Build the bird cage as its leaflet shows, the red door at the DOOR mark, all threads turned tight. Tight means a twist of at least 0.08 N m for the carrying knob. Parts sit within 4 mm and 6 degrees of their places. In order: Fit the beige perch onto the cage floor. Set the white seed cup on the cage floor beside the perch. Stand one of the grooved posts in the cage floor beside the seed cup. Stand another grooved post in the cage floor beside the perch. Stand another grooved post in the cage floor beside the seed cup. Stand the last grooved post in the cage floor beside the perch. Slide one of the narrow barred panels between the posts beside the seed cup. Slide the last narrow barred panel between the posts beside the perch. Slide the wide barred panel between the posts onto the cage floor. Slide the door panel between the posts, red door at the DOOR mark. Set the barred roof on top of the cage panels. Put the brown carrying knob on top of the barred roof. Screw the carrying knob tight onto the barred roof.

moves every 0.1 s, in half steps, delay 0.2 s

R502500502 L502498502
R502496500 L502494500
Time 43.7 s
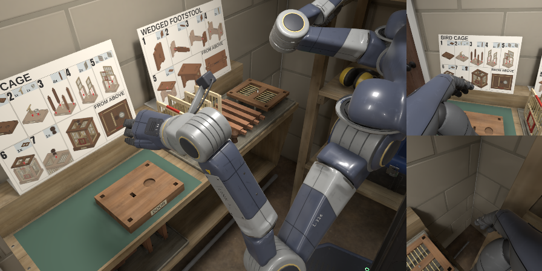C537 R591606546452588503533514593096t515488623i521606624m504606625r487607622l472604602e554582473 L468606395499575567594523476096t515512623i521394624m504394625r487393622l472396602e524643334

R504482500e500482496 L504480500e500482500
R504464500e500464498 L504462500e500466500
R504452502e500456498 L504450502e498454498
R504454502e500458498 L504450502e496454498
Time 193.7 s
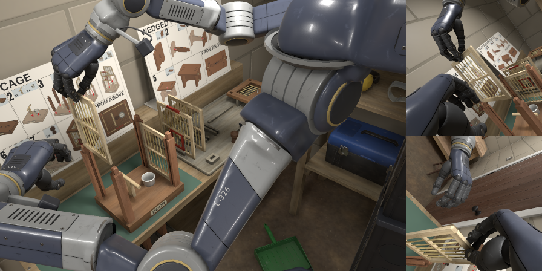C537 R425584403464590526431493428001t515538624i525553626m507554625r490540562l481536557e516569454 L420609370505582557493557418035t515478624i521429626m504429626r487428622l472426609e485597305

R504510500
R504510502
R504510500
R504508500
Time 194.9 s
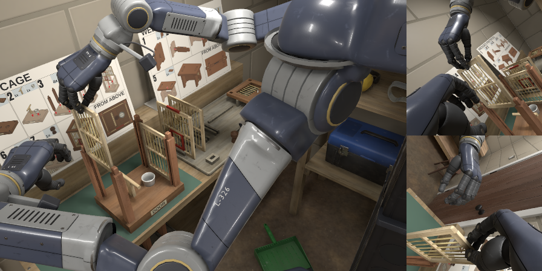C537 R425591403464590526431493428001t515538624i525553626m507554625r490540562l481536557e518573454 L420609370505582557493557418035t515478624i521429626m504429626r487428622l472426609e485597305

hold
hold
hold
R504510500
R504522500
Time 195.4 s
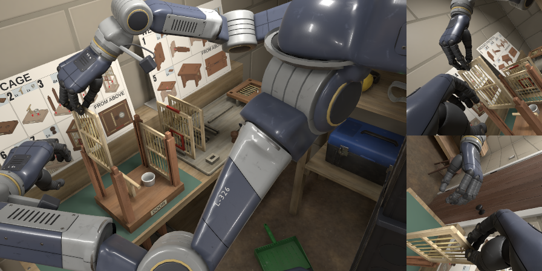C537 R425592403464590526431493428001t515538624i525553626m507554625r490540562l481536557e518574454 L420609370505582557493557418035t515478624i521429626m504429626r487428622l472426609e485597305

R504538500
R504552500
R504568500e512528501
R504576500
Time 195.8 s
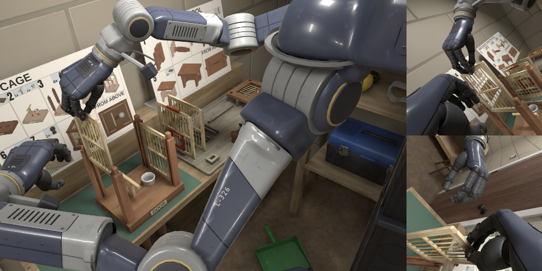C537 R425597403464590526431493428001t515538624i525553626m507554625r490540562l481536557e519577454 L420609370505582557493557418035t515478624i521429626m504429626r487428622l472426609e485597305

R504578502
R504578500
R504576498
R504572498
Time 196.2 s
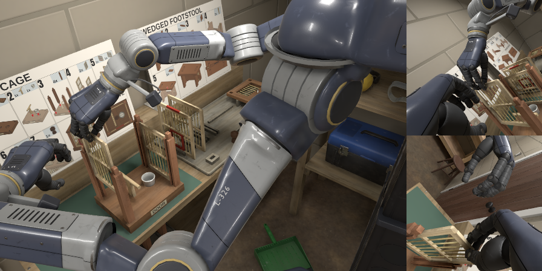C537 R425613403464590526431493428001t515538624i525553626m507554625r490540562l481536557e522584454 L420609370505582557493557418035t515478624i521429626m504429626r487428622l472426609e485596305

R504558500
R504544502
R504528502
R504518500
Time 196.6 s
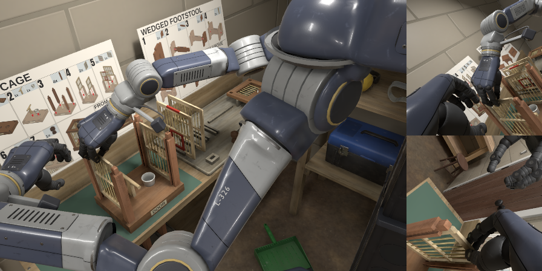C537 R425629403464590526431494428001t515538624i525553626m507554625r490540562l481536557e525590452 L420609370505582557493557418035t515478624i521429626m504429626r487428622l472426609e485596305

hold
R504500500
hold
hold
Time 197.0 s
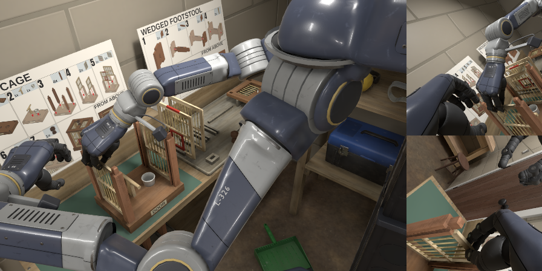C537 R425634403464590526431493428001t515538624i525553626m507554625r490540562l481536557e526592452 L420609370505582557493557418035t515478624i521429626m504429626r487428622l472426609e485596305

Rt501511496i499495498m499495498l500499501
Rt499500500i500499500m500499500l500500501
Rt500498500i500502500m500501500l500501500
Rt500498500i500503500m500503500l500501499
Rt500497500i500505500m500504500
Rt500493500i500509500m500508500r500500501l500500501
Rt500495500i499507500r500500502l500501501
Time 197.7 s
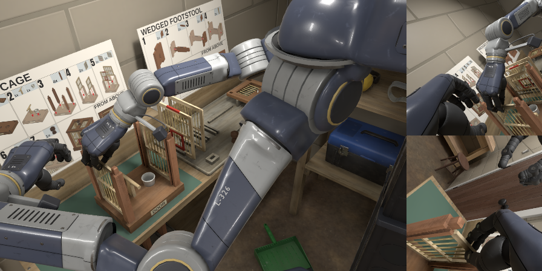C537 R425634403464590526431493428005t515535625i525555626m507556626r490540562l480537557e526592452 L420609370505582557493557418035t515478624i521429626m504429626r487428622l472426609e485596305

Rl500502502
Rr500500502
Rr500500502
R506494499r500500502l500501501
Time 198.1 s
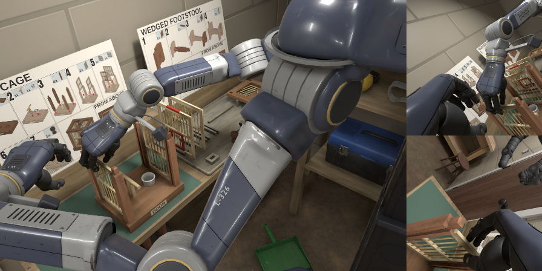C537 R425634403464590526431493428018t515530625i524563626m507564626r490541563l479538559e526592452 L420609370505582557493557418035t515478624i521429626m504429626r487428622l472426609e485596305

R508484497r500500502
R515472494e495490507
R517460490
R519460490
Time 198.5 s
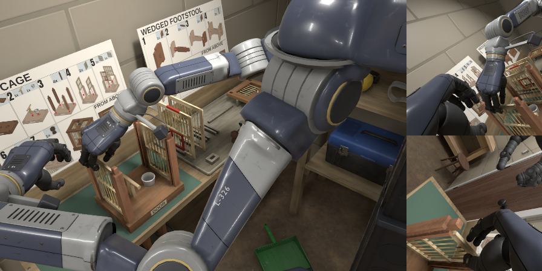C537 R426632402464590526431493428019t515530625i524563626m507564626r490540566l479539560e526592452 L420609370505582557493557418035t515478624i521429626m504429626r487428622l472426609e485596305

R517466492
R511478495
R506490499
hold
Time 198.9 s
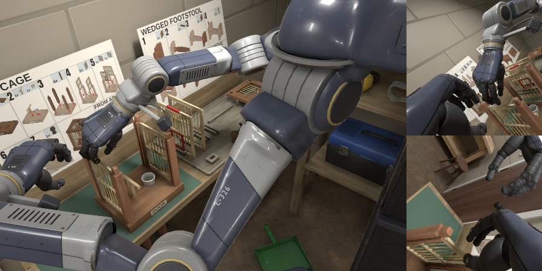C537 R429624400464590526431493428019t515530625i524563626m507564626r490540566l479539560e525590454 L420609370505582557493557418035t515478624i521429626m504429626r487428622l472426609e485596305

hold
R504484502
R509468509
R522466535496500496500
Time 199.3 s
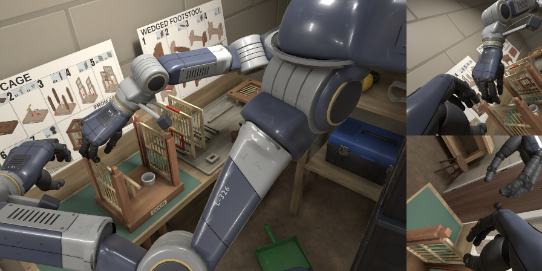C537 R429624400464590526431493428019t515530625i524563626m507564626r490540566l479539560e525590454 L420609370505582557493557418035t515478624i521429626m504429626r487428622l472426609e485596305

R537474563493500491500
R548484588489498489500
R554492601488498486500e545516566
R558496606488498484500e549512564
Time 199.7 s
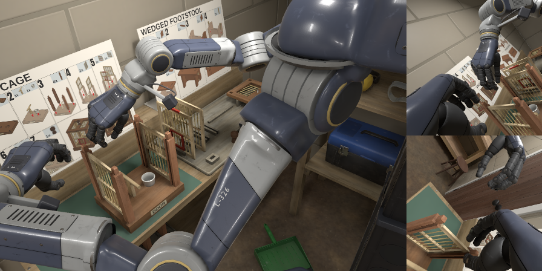C537 R435617409468592523431494428019t515530625i524563626m507564626r490540566l479539560e528590460 L420609370505582557493557418035t515478624i521429626m504429626r487428622l472426609e485596305

R558498604490498485500
R558498604490498485500
R558496604488498482500
R558496606488498482500
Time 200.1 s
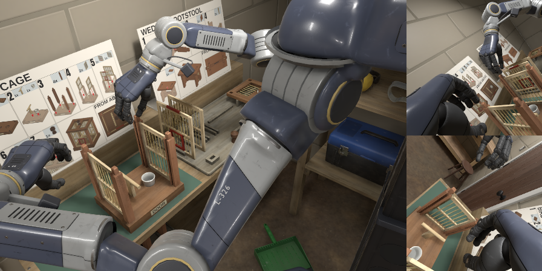C537 R447617432477596514432494427019t515530625i524563626m507564626r490540566l479539560e539595474 L420609371505582557493557418035t515478624i521429626m504429626r487428622l472426609e485596305

R558498606488498484500
R560498606488498484500e540494537
R558498606488498484500e534488536
R558500606488498484500e529486530
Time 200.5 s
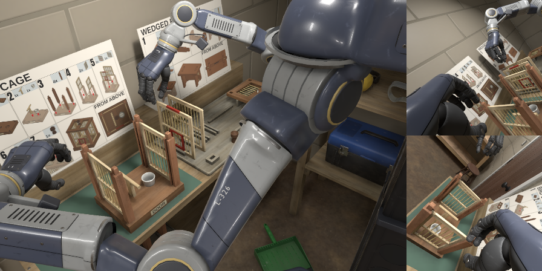C537 R460617454489599504432495427019t515530625i524563626m507564626r490540566l479539560e550597482 L420609370505582557493557418035t515478624i521429626m504429626r487428622l472426609e485596305

R555506599490498485500e523486525
R545530578491498487500e518494514
R530552554493500491500e516506504
R517552528
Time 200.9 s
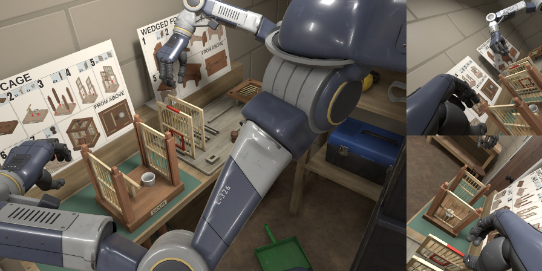C537 R472618476500600496433496426019t515530625i524563626m507564626r490540566l479539560e558595489 L420609370505582557493557418035t515478624i521429626m504429626r487428622l472426609e485596305

R507540509
R504522500
hold
R502500498
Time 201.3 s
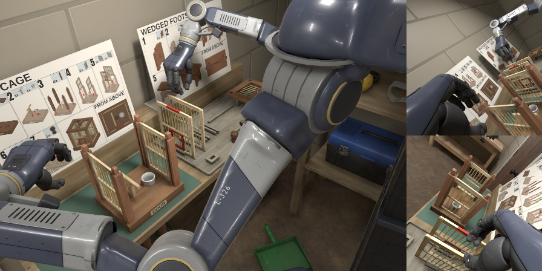C537 R475628481502600493433496426019t515530625i524563626m507564626r490540566l479539560e561597489 L420609370505582557493557418035t515478624i521429626m504429626r487428622l472426609e485597305

hold
hold
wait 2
R502498498
hold
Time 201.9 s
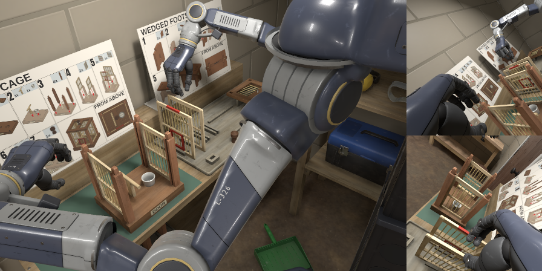C537 R475628481503600493433497426019t515530625i524563626m507564626r490540566l479539560e561597488 L420609370505582557493557418035t515478624i521429626m504429626r487428622l472426609e485597305

hold
R502500500
hold
R502506500
R504516500500498500500
R504530500
R502540500
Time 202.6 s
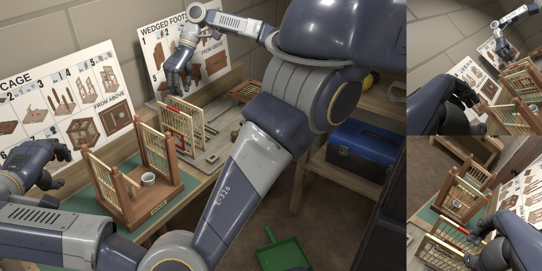C537 R475630481502600493433497426019t515530625i524563626m507564626r490540566l479539560e561597488 L420609370505582557493557418035t515478624i521429626m504429626r487428622l472426609e485597305

R502540498
R504532500
R504520500
R504508500
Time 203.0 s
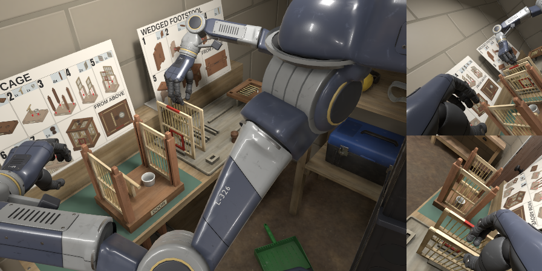C537 R475638481503600493433497426019t515530625i524563626m507564626r490540566l479539560e561600486 L420609370505582557493557418035t515478624i521429626m504429626r487428622l472426609e485597305

hold
hold
Rt500505500i500494500m499495500
Rt500506500i500493500m499494500
Ri500493500m500494500
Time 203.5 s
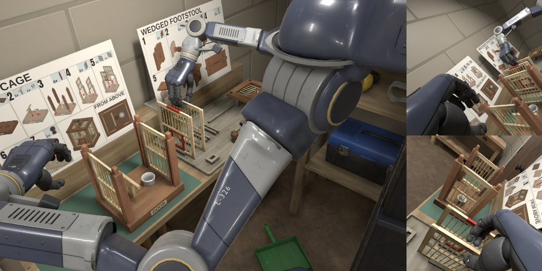C537 R475640481503600493433497426019t515530625i524563626m507564626r490540566l479539560e561601485 L420609370505582557493557418035t515478624i521429626m504429626r487428622l472426609e485597305

Rt500505500i500493500m500494500
Rt500505500i500493500m500494500
Rt500505500m500494500
Rt500505498i499495498m500498498
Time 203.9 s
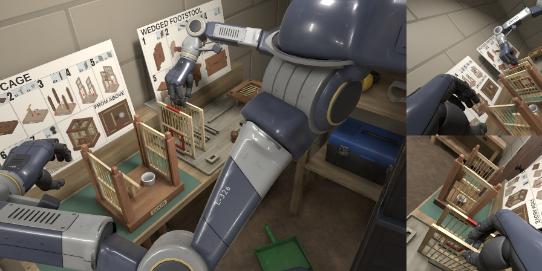C537 R475640481503600493433497426005t515536625i524555627m506556626r490540566l479539560e561601485 L420609370505582557493557418035t515478624i521429626m504429626r487428622l472426609e485597305

Rt501514495i498493497m500496497r500500498l500500498
Rt502522491i497491496m499493495r500500497l501500497
Rt503523490i497492496
Ri497492496r500500497l501501497
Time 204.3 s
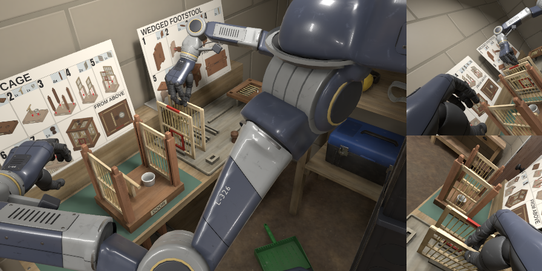C537 R475640481503600493433497426002t515536625i524552626m506553625r490540565l479539559e561601485 L420609370505582557493557418035t515478624i521429626m504429626r487428622l472426609e485597305

Rt503521492i498491496r500500497
Ri498491496l500500498
Rm500495497r500500497l500500498
hold
Ri499492496m500495498l501498500
